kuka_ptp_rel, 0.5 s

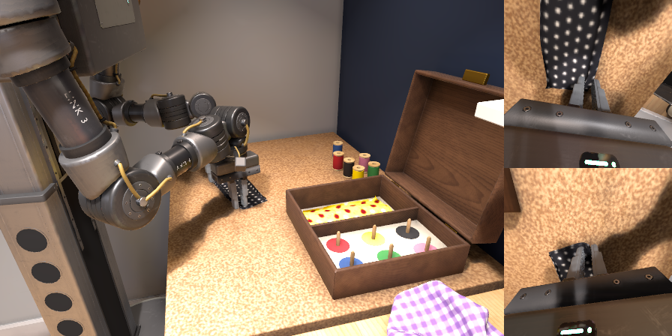R joints 8 -3 -54 94 0 -104 120, 326 20 14, 3 -8 -100, -91 -40 0, 14. L joints -22 5 -23 123 31 -95 -78, 256 170 14, 6 -15 -99, -94 -35 0, 15. Torso joints 835. Camera 346 -706 461, 2 90 -44, 100 -5 -6

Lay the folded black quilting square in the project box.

R: PTP_REL {A1 0.58, A2 -0.57, A3 0.61, A4 -1.08, A5 -0.02, A6 0.46, A7 -0.56}
R: GRIP(3.8)
L: PTP_REL {A1 0.71, A2 -0.76, A3 1.11, A4 -0.73, A5 0.13, A6 -0.26, A7 -1.45}
L: GRIP(4.1)
